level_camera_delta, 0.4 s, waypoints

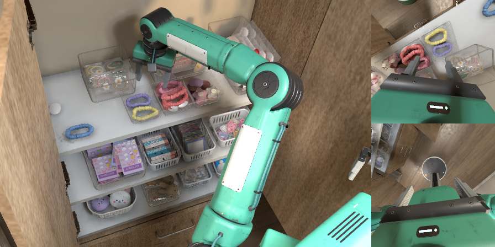R 498 833 522, 0 100 0, 93 0 -38, 110. L -13 977 932, -3 100 3, -97 -4 25, 69. Camera 1090, 7 78 62, 100 -9 0

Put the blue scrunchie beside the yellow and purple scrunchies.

R499500500500500500500 L378501428493556503500
